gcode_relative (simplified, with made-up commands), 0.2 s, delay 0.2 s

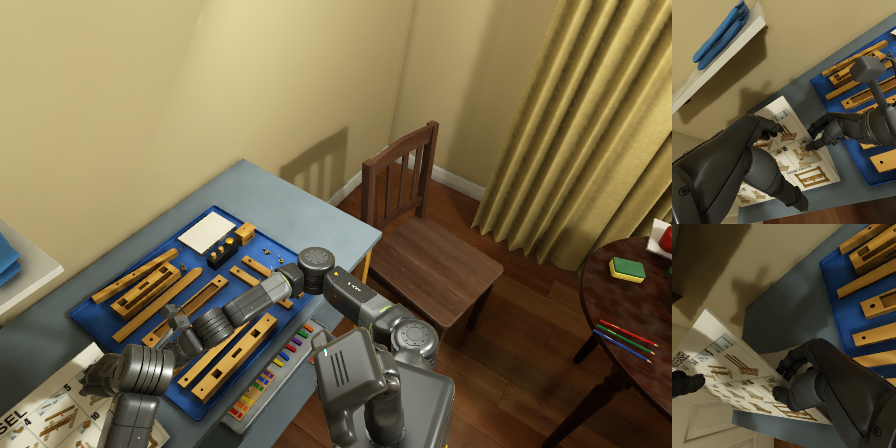R 584 104 140, 4 97 -23, 85 -16 -50, 13, tips 15 33 125, 23 61 126, 6 61 126, -10 40 66, -21 39 60. L 528 125 255, 0 0 -100, -100 0 0, 96, tips 15 12 123, 21 -106 124, 4 -106 125, -13 -107 122, -28 -104 102. Base. Camera 65 351 1137, 24 -65 -72, -91 -42 7

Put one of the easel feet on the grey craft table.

T1 G91 G1 X0.0 Y0.0 Z0.0 A0.0 B0.0 C0.0 S0.1
T1 M100 (thumb) -0.1 -3.2 -0.7
T1 M100 (index) 0.0 -4.1 0.0
T1 M100 (middle) 0.0 -4.1 0.0
